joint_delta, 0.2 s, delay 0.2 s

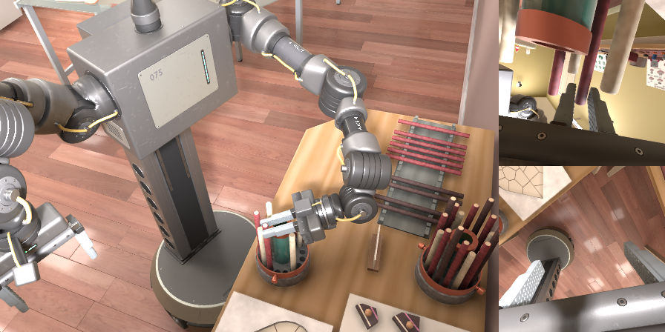R joints -13 140 18 102 -75 46 122, 420 -479 1248, 0 0 -100, 0 -100 0, 110. L joints 78 1 -86 50 -67 64 18, 493 -97 1026, -62 -75 -25, 77 -64 0, 18. Torso joints 764. Base. Camera 901 -459 1813, -53 44 -73, 71 70 -10

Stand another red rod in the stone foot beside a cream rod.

L509503497500497509501510 B500500500
